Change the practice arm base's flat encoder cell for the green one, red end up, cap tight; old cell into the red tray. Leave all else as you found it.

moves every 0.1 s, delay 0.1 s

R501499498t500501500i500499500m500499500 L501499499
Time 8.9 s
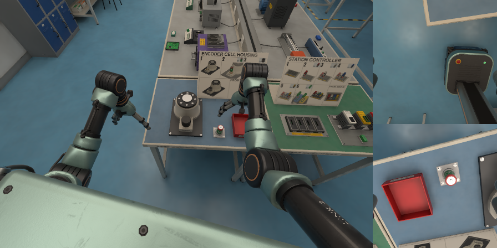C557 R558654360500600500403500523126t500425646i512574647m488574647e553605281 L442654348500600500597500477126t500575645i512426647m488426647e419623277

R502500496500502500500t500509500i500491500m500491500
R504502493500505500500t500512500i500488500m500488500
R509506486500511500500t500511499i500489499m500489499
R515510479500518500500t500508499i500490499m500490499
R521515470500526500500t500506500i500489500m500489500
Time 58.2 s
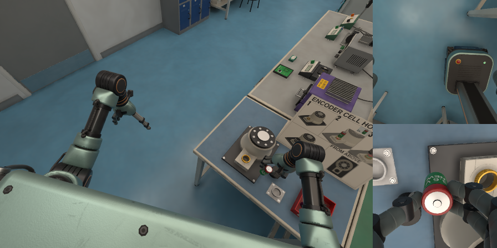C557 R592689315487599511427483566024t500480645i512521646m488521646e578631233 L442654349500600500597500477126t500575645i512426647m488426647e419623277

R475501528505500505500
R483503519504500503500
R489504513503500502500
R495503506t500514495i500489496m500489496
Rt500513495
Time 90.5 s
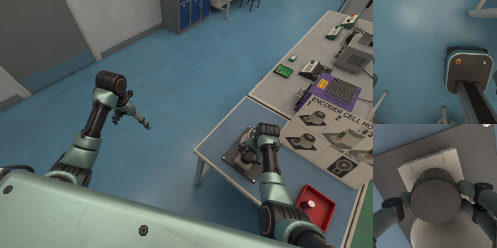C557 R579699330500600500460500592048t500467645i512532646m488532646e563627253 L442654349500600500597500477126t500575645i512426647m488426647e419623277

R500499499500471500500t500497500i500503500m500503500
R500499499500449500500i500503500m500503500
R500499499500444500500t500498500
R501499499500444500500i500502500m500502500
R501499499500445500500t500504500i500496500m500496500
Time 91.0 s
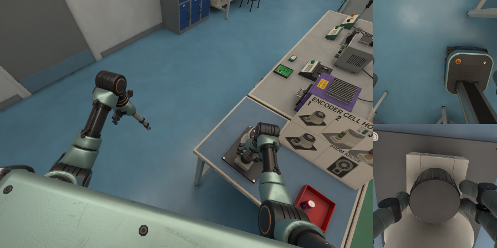C557 R579699330500600499408500539055t500463645i512535646m488535646e563626253 L442654349500600500597500477126t500575645i512426647m488426647e419623277

R501499499500444500500t500505500m500495500
R500499499500448501500t500505500i500495500
R500499499500466501500t500505499m500496499
Rt500516496i500489498m500489498
Rt500525492i500482495m500482495
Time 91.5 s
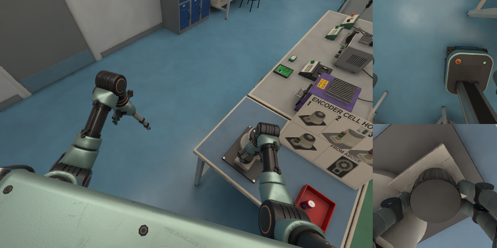C557 R579699330500600499405500470047t500467645i512531646m488532646e563626253 L442654349500600500597500477126t500575645i512426647m488426647e419623277

Rt500523493i500483496m500483496
Rt500524492i500482495m500482495
R499499499501505500500t500529490i500478494m500478494
R499499499500512500500t500530489m500477493
R499498499500522500500t500531488i500476493m500475493
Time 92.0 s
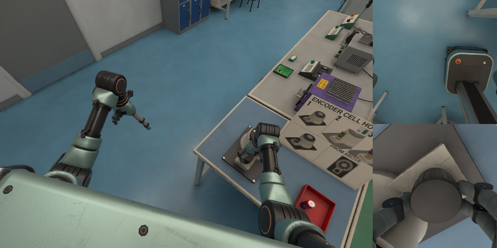C557 R579699330500600500402500478045t500468645i512530646m488531646e563626253 L442654349500600500597500477126t500575645i512426647m488426647e419623277

R500498499500528500500t500531489m500476493
R500498499500527500500
R500498499500522499500
R500498499500519499500
R500498499501518500500
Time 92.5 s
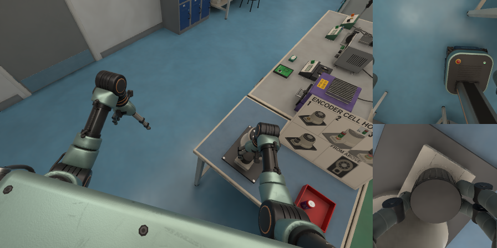C557 R579699330500600499402500521045t500468645i512530646m488531646e563626253 L442654349500600500597500477126t500575645i512426647m488426647e419623277

R500498499501518500500t500530490i500477494m500477494
R500498499500518500500
R500498499500518500500
R500498499500518500500
R500498499500517499500t500528490i500478494m500478494
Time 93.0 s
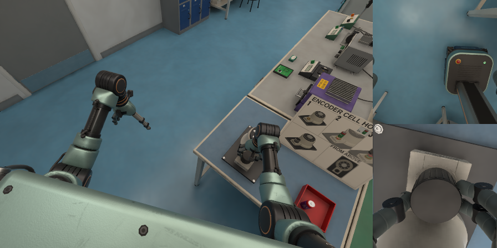C557 R579699330500600500413500549045t500469645i512531646m488531646e563627253 L442654349500600500597500477126t500575645i512426647m488426647e419623277

R500498499500518499500
R500498499500518500500
R500498500500518500500
R500498500500517500500
R500498500500518500500
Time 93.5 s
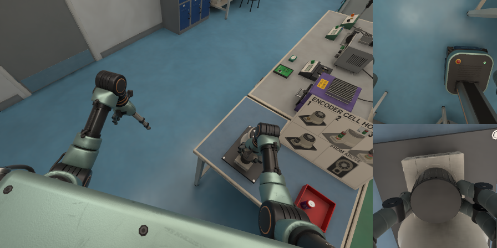C557 R579699330500600499435500576045t500469645i512531646m488531646e563626253 L442654349500600500597500477126t500575645i512426647m488426647e419623277

R500498500500518500500
R500498500500518499500
R500498500500518499500
R500498500500518500500
R500498500500518500500
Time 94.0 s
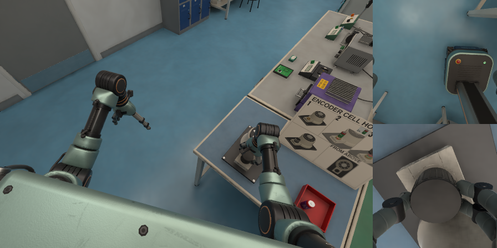C557 R579699330500600499463500593045t500469645i512530646m488531646e563626253 L442654349500600500597500477126t500575645i512426647m488426647e419623277

R500498500500518500500
R500498500500518499500
R500498500500517499500
R500498500500513500500
R501498500500507500500
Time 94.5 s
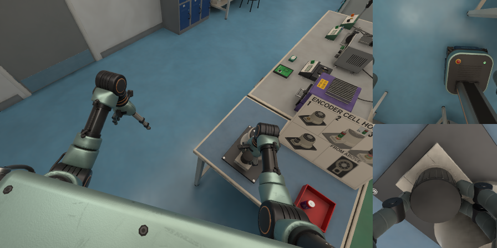C557 R579699330500600500491500600045t500469645i512530646m488531646e563627253 L442654349500600500597500477126t500575645i512426647m488426647e419623277

R501498500500503500500
Rt500527491i500479494m500479494
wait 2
Rt500514497i500489498m500489498
Rt500501500i500500501m500500501
Rt500499500i500502500m500502500
Rt500498500i500503500m500503500
R500499499t500498499i500504499m500504499
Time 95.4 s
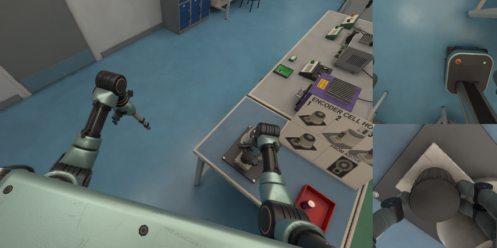C557 R579699330500600500493500600050t500465646i512532647m488532647e563626253 L442654349500600500597500477126t500575645i512426647m488426647e419623277

Rt500497500i500505500m500504500
Rt500497500m500503500
hold
hold
hold
R500500498500480500500t500501500i500499500m500499500
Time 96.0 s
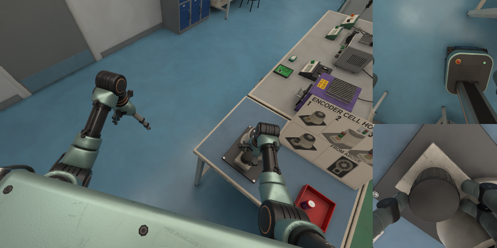C557 R579699330500600500493500600058t500462645i512537647m488536646e563626253 L442654349500600500597500477126t500575645i512426647m488426647e419623277

R500500499500460500500m500500501
R500499499500450500500m500500501
R501499499500451500500m500501500
R501499498500450500500m500500499
R500499499500449501500
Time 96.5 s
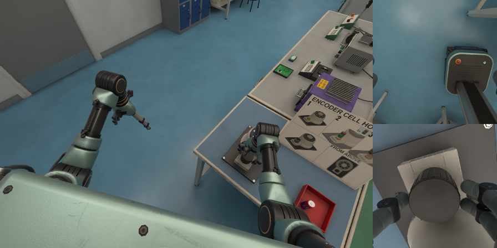C557 R579699330500600499430501571057t500462645i512536647m488537647e563626253 L442654349500600500597500477126t500575645i512426647m488426647e419623277

R500499499500449501500
R500499499500449500500t500504500i500496500m500496500
R500499499500449500500t500505500i500495500m500495500
R500499499500453500500t500505500i500495500
R501499499500469500500t500500501i500495500m500495500
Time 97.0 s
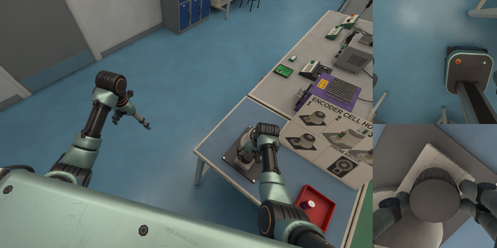C557 R579699330500600499401500488051t500465645i512533647m488533646e563626253 L442654349500600500597500477126t500575645i512426647m488426647e419623277

R500499499t500499500i500499500m500495500
Rt500507499i500496499m500496500
Rt500522494i500486496m500488497
Rt500534488i500476493m500478494
Rt500534486i500474492m500475492
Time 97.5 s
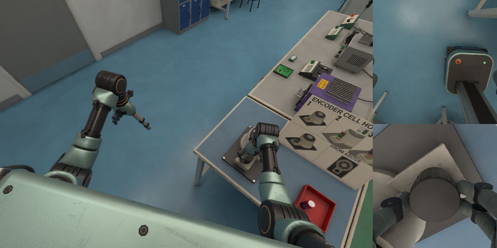C557 R579699330500600499405500470046t500468645i512530646m488530646e563626253 L442654349500600500597500477126t500575645i512426647m488426647e419623277

R500499498500503500500t500532488i500475493m500476493
R500499498500508500500t500529489i500476493m500477493
R500498498500513500500t500528490i500477494m500478494
R500498499500517500500t500527491i500478494m500479494
R500499499501516500500
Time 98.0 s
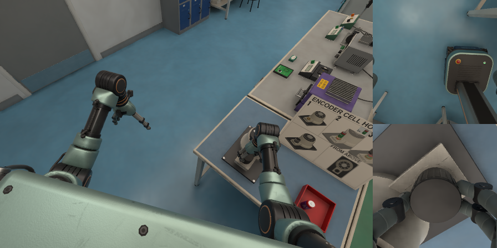C557 R579699330500600499402500479045t500469645i512530646m488530646e563626253 L442654348500600500597500477126t500575645i512426647m488426647e419623277

R500498499501512500500t500526491i500479494
R500499499500499500500
hold
hold
hold
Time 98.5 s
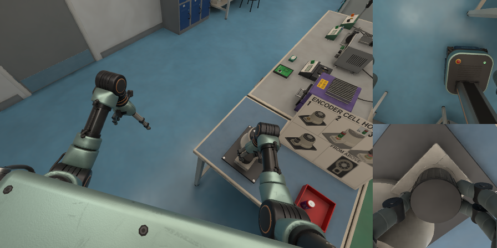C557 R579699330500600499401500488045t500469645i512530646m488530646e563626253 L442654349500600500597500477126t500575645i512426647m488426647e419623277

hold
Rt500522494i500482496m500482496
Rt500510498i500492499m500492499
Rt500499500i500501500m500501500
R500499499t500498500i500502500m500502500
Rt500498500i500503500m500503500
Rt500497500i500504500m500504500
Rt500492500i500509500m500508500
Ri500507500
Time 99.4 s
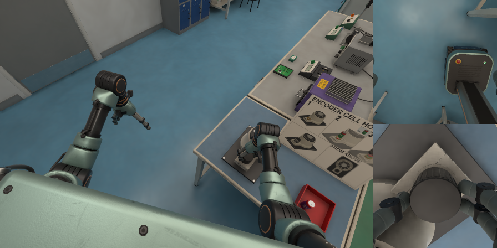C557 R579699330500600499401500489052t500465645i512534647m488534647e563626253 L442654349500600500597500477126t500575645i512426647m488426647e419623277

Rt500495500
hold
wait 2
R500498499
R500494499
R500488499
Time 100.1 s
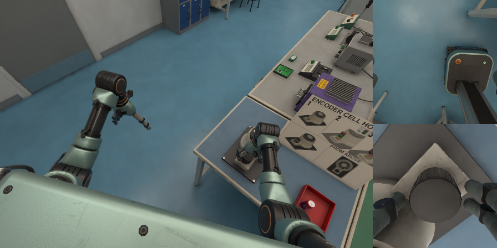C557 R579699330500600499401500489066t500458645i512541647m488541647e563626253 L442654349500600500597500477126t500575645i512426647m488426647e419623277

R501479499
R500472498500501500500
R498469494500507500500
R495470488500516500500
R492472479500529500500
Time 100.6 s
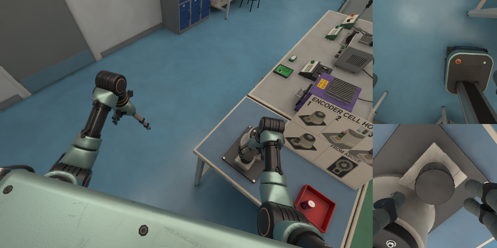C557 R578687329500600500400500496066t500458645i512541647m488541647e561628250 L442654349500600500597500477126t500575645i512426647m488426647e419623277

R488475471499539500500
R486479469499542500500
R487481472500540500500
R491487479500529500500
R495491487499519500500
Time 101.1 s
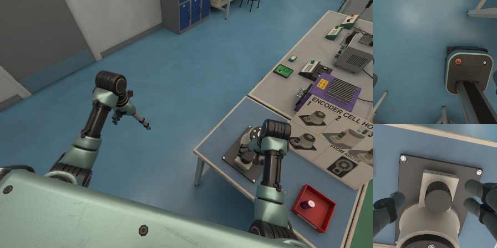C557 R572675316500600500419500558066t500458645i512541647m488541647e553631239 L442654349500600500597500477126t500575645i512426647m488426647e419623277

R498495493499510500500
hold
hold
hold
hold
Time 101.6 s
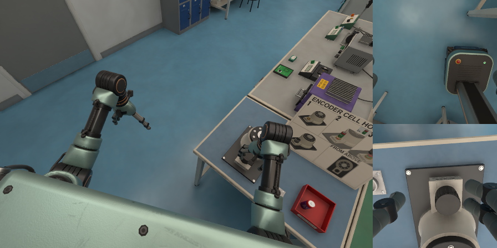C557 R571674313500600499427500568066t500458645i512541647m488541647e552631238 L442654349500600500597500477126t500575645i512426647m488426647e419623277

hold
hold
hold
hold
hold
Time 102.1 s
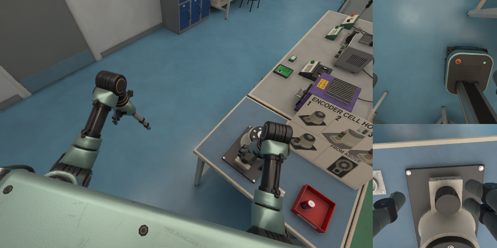C557 R571674313500600499427500568066t500458645i512541647m488541647e552631238 L442654349500600500597500477126t500575645i512426647m488426647e419623277

hold
hold
hold
hold
hold
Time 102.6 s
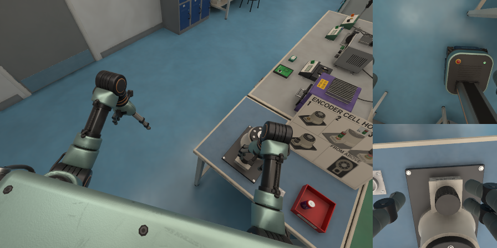C557 R571674313500600499426500568066t500458645i512541647m488541647e552631238 L442654349500600500597500477126t500575645i512426647m488426647e419623277

done
